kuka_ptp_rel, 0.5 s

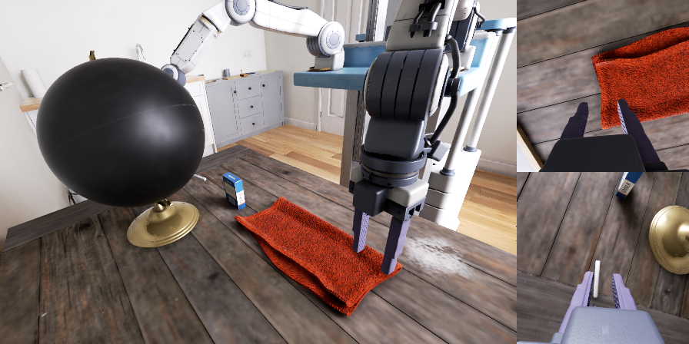R joints 21 64 69 31 54 -146, 816 -279 95, 10 41 -91, 96 22 20, 25. L joints 14 62 70 0 48 -23, 810 315 86, 0 0 -100, -16 -99 0, 40. Torso joints 736. Camera 1092 426 381, -53 -71 -46, -77 63 -9

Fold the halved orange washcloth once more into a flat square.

R: PTP_REL {A1 2.92, A2 6.15, A3 -11.28, A4 -0.89, A5 7.76, A6 -1.36}
L: PTP_REL {A1 0.08, A2 -0.16, A3 0.61, A4 -0.03, A5 -0.48, A6 4.87}
L: GRIP(42.7)
